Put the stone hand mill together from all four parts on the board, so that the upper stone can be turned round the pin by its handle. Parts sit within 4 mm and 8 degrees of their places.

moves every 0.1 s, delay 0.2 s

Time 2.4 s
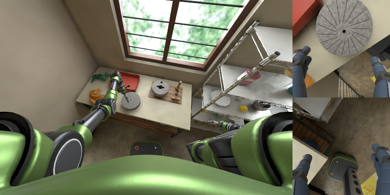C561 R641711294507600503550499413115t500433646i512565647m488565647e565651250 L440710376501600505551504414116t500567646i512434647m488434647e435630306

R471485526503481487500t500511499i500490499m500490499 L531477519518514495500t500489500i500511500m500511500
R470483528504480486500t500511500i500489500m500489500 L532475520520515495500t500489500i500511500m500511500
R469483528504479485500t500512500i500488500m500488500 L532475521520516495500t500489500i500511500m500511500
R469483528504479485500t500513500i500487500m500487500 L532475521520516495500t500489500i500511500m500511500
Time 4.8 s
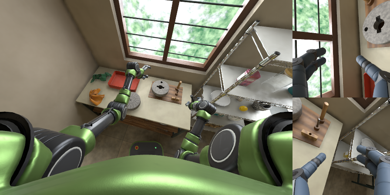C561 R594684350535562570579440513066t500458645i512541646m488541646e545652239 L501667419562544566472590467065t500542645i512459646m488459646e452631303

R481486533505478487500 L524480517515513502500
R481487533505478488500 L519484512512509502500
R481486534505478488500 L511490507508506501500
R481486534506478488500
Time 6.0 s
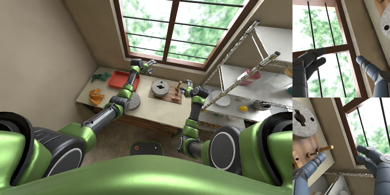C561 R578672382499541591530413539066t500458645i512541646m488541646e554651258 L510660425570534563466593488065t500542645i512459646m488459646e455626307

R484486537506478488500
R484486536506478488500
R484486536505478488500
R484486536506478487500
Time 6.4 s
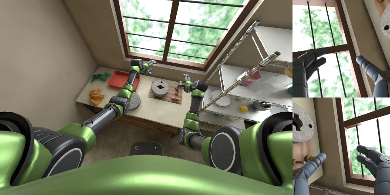C561 R573668394482536591509408538066t500458645i512541646m488541646e557649269 L510660424570534563466593488065t500542645i512459646m488459646e455627307

R484486537506478487500
R484486537506478487500
R485486536506479488500
R486486534505480489500
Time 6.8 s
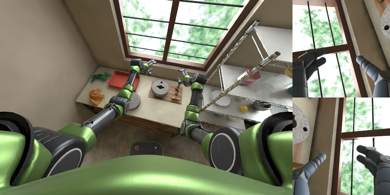C561 R568664405466534588488406532066t500458645i512541646m488541646e560645280 L509660424570534563466593488065t500542645i512459646m488459646e455627307

R487488528505483491500
R490490521504487493500
R493494512502492495500
hold
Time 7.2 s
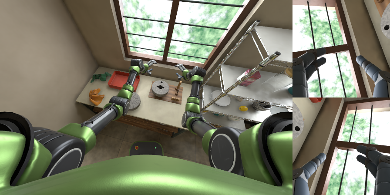C561 R564661415453534581473407524066t500458645i512541646m488541646e562639290 L509660424570534563466593488065t500542645i512459646m488459646e455627307

R498498501
hold
hold
hold
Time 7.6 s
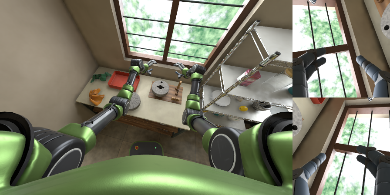C561 R563660416451535580470407522066t500458645i512541646m488541646e562638293 L509660424570534563466593488065t500542645i512459646m488459646e455627307

hold
hold
R499498498 L499498498
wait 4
L499500498
R499503499e500503502 L499503499e500502503
R499508499e500508502 L499508498e500507503
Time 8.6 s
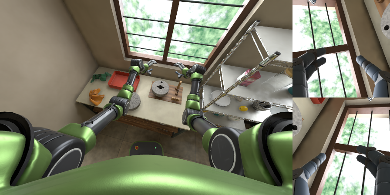C561 R563660416451535580470407522066t500458645i512541646m488541646e562638293 L509660424570534563466593488065t500542645i512459646m488459646e455627307

R499515499e500515502 L499515499e500514503
R499521499e500521502 L499521499e500520503
R499527499e500526502 L499527499e500524503
R499532499e500528501 L499532499e500527503
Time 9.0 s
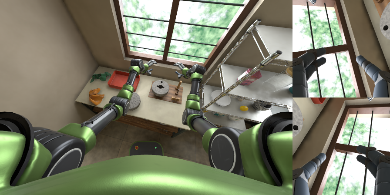C561 R563660416451535580470407522066t500458645i512541646m488541646e562639293 L509660424570534563466593488065t500542645i512459646m488459646e455628307

R499534499e500529501 L499534498e500527502
R499532498e500528501 L499533498e500527502
R499530498e500528501 L499530498e500526502
R499527498e500527502 L499527498e500526503
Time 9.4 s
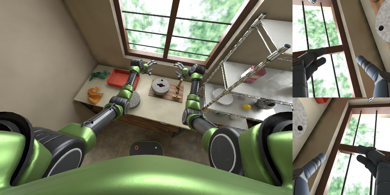C561 R563661416451535580470407522066t500458645i512541646m488541646e562639292 L509661424570534563466593488065t500542645i512459646m488459646e455628307

R499527499e501527502 L499527499e500526503
R499527499e501528502 L499527499e500526503
R499528499e501528502 L499528499e501527503
R499527499e501528502 L499527499e500527503
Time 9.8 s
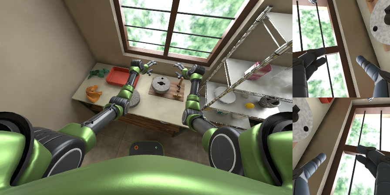C561 R563662416451535580470407522066t500458645i512541646m488541646e562638293 L509662424570534563466593488065t500542645i512459646m488459646e455627307

R499528499e501528502 L499529498e500527503
R499527499e501528502 L499528498e500527502
R499528499e501528502 L499529498e500527502
R499528499e501528502 L499527499e501527503
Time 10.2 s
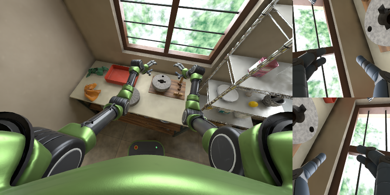C561 R563662416451535580470407522066t500458645i512541646m488541646e562639292 L509662424570534563466593488065t500542645i512459646m488459646e455628307

R499528499e501528502 L499528499e501527503
R499528499e501528502 L499528499e501527503
R499528499e501528502 L499528499e500527503
R500528499e501528502 L499528499e500527502
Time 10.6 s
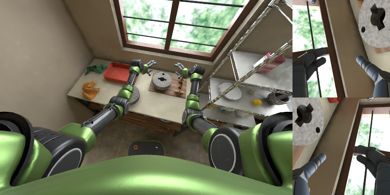C561 R563662416451535580470407522066t500458645i512541646m488541646e562639293 L509662424570534563466593488065t500542645i512459646m488459646e455628307

R500528498e501528502 L499528499e501527502
R500528498e501528502 L499528498e501527502
R499527499e500528502 L499527498e501527502
R499528499e500528502 L499528498e501527502
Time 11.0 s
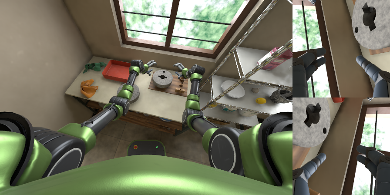C561 R563662416451535580470407522066t500458645i512541646m488541646e562638293 L509662424570534563466593488065t500542645i512459646m488459646e455627307

R499527499e500528502 L499527499e501527503
R499525499e501528502 L499525499e501527503
R499520499e501526503 L499520499e501525503
R499513499e501519503 L499513499e501518503
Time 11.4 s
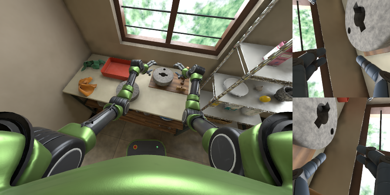C561 R563662416451535580470407522066t500458645i512541646m488541646e562639293 L509662424570534563466593488065t500542645i512459646m488459646e455628307

hold
hold
hold
hold
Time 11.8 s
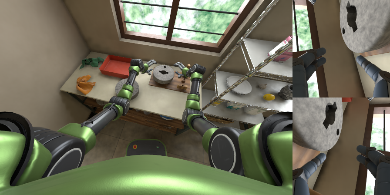C561 R563660416451535580470407522066t500458645i512541646m488541646e562638293 L509660424570534563466593488065t500542645i512459646m488459646e455627307

R500513499 L500513499
R500527499 L500527499
R501542499501499500500 L501543499
R500550499 L501550498
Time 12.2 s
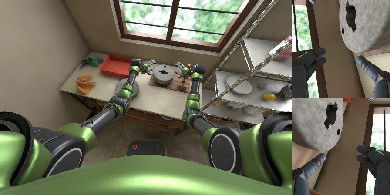C561 R563663417451535580470407522066t500458645i512541646m488541646e562638293 L509662424570534563466593488065t500542645i512459646m488459646e455627307

R496545500 L505546498499500501500
R491536500 L509536497
R484521501 L515521496
R481510501 L517510495500500500500
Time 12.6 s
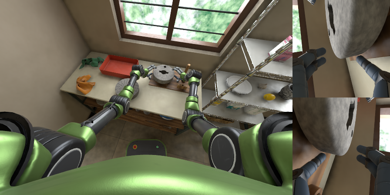C561 R562677417450534580470407521066t500458645i512541646m488541646e562639292 L511678424570535562465593488065t500542645i512459646m488459646e456625309

R484503501 L514503495
hold
hold
Rt500504500i500496500m500496500 L500499499t500496500i500504500m500504500
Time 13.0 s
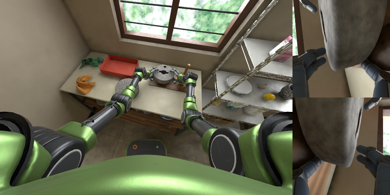C561 R558679417450534580470407521066t500458645i512541646m488541646e560639292 L516679423570534562465593488065t500542645i512459646m488459646e458623310

Rt500512500i500488500m500488500 Lt500488500i500512500m500512500
Rt500512500i500488500m500488500 Lt500488500i500512500m500512500
Rt500504500i500488500m500488500 Lt500489500i500511500m500511500
Rt500507498i500496499m500498499 Lt500491498i500508499m500504499
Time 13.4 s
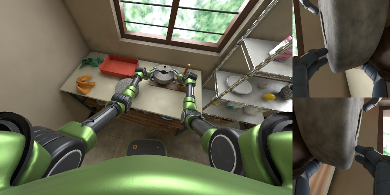C561 R557679417450534580470407521052t500464646i512535647m488532647e560639292 L516680423570534562465593488052t500535646i512465647m488467647e458623310

Rt500519495i500487497m500491498 Lt500480494i500516496m500512497
Rt500530490i500480494m500484495 Lt500471489i500524493m500519494
Rt500529491i500478494m500482495 Lt500473490m500520494
R499497499t500530490i500475493m500479494 L499496498t500471490i500527493m500523494
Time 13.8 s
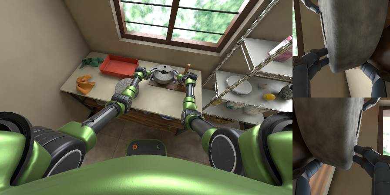C561 R557680417450534580470407521049t500466645i512534646m488531646e560639292 L516680423571534562466593488049t500533645i512465647m488468646e458623310

R499491498 L499491498m500522494
R499484498 L499484498
R499476498i500476494 L499476498
R500468498 L499469498
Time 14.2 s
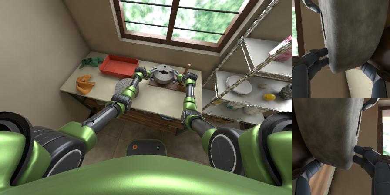C561 R557679417450533580471407521049t500465644i512533646m488530646e560639291 L516679422571534562466593488049t500534645i512466646m488469646e458624308

R500465498 L498465498i500523494
R500468497 L498467498
R500473496 L497473496
hold
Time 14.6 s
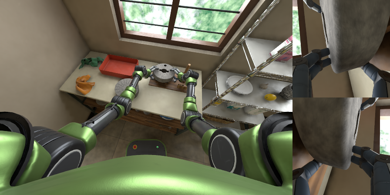C561 R557672416450533580471407521048t500463645i512530646m488526645e559639289 L516672422571534562467593487049t500537645i512469646m488473646e457626306

hold
hold
hold
hold
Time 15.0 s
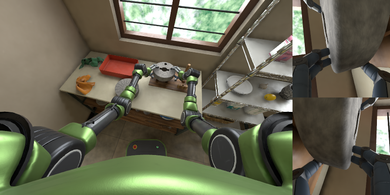C561 R557670416450533580471406521048t500463645i512530646m488526645e559639289 L516670422571533562467594487049t500537645i512469646m488473646e457626305

R495486492 L492486493
R488479488 L485478488
R477468480 L474467481
R466460473 L463459474
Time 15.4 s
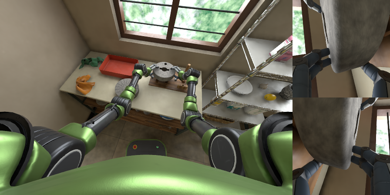C561 R555668414450533580472406521048t500462645i512529646m488526645e559640288 L514668420571533562467594487048t500537645i512470646m488473646e456627304

R455460465 L452460467
R448465460 L445465461
R443474457 L440474458
R441481456 L438481456
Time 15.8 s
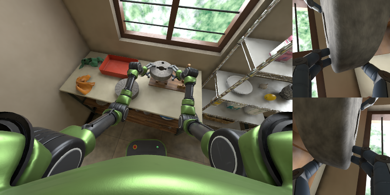C561 R544659407450533580472406521048t500462645i512530646m488526645e554644282 L503659414571533562467594487048t500537645i512470646m488473645e450635296

R440487455 L437486456
R439490454 L437489455
R439492454 L437491455
R440494454 L437493455
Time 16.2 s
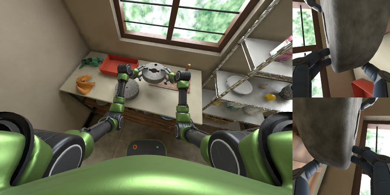C561 R524655394450533580472406521048t500462645i512530646m488526645e549648271 L483655400571533562467594487048t500537645i512470646m488473645e443643285

R440496454 L437495455
R440498454 L437497455
R440501454 L438500455
R441503454 L438502455
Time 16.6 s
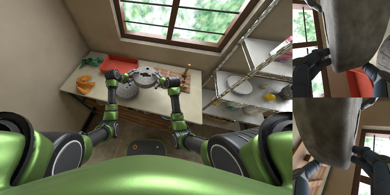C561 R506656382450533580472406521048t500462645i512530646m488526645e546651261 L465656388571533562467594488048t500537645i512470646m488473645e437647274

R442507454 L439506456
R443511455 L440510456
R444516456 L441515457
R446520457 L443518458
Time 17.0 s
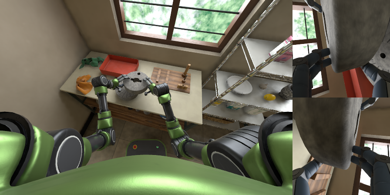C561 R488659369450533580472406521048t500462645i512530646m488526645e545652254 L447659376571533562467594488048t500537645i512470646m488473645e434650264

R451520460 L448519461
R458519465 L455517466
R468514472 L465513473
R478509478 L475508479
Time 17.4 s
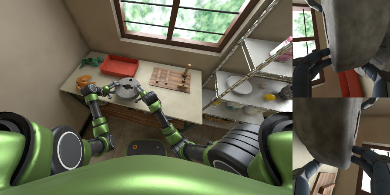C561 R473666359450533580472406521048t500462645i512530646m488526645e546652250 L431666365571533562467594488048t500537645i512470646m488474645e434651257

R488504485 L485503486
hold
hold
hold
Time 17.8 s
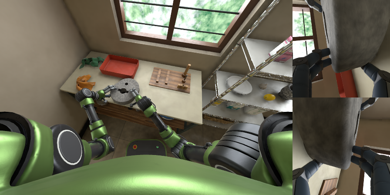C561 R468669355450533580472406521048t500462645i512530646m488526645e546652249 L426669362571533562467594488048t500537645i512470646m488474645e434652254

hold
R503500497 L500499496
R504504497500499498500 L500503495500499502500
R504507496 L501506495
R504508496 L501507495
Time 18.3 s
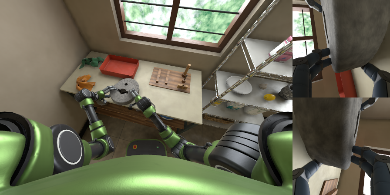C561 R467670355450533580472406521048t500462645i512530646m488526645e546652249 L426670362571533563467594488048t500537645i512470646m488474645e434652254

R504507496 L501506496
R503510498t500526494i500485496m500488497 L502509497t500474494i500515496m500512497
R503507498t500509499i500495499m500496499 L501506498t500491499i500505499m500504499
Rt500499500i500501500m500501500 Lt500501500i500499500m500499500
